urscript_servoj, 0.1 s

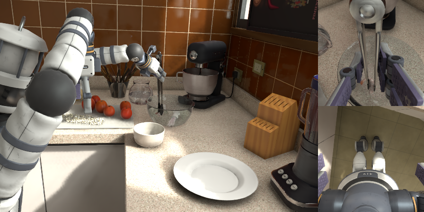R joints 170 10 88 73 -35 -112 74, 281 -14 247, 0 0 -100, 0 -100 0, 120. L joints 157 21 47 54 -93 -69 -116, 658 347 234, 67 50 -54, 60 -80 1, 19. Torso joints 383. Camera 199 -767 514, 36 87 -33, 93 -37 5
servoj([2.9618, 0.1704, 1.5414, 1.2728, -0.6125, -1.9465, 1.2840]) # right
rq_move(0) # right
servoj([2.7456, 0.3668, 0.8274, 0.9466, -1.6314, -1.2010, -2.0256]) # left
rq_move(214) # left
set_torso([0.383])

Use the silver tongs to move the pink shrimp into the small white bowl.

servoj([2.9606, 0.1717, 1.5409, 1.2752, -0.6127, -1.9451, 1.2843]) # right
servoj([2.7854, 0.2661, 0.8375, 0.8245, -1.5717, -1.2962, -2.0607]) # left
rq_move(223) # left
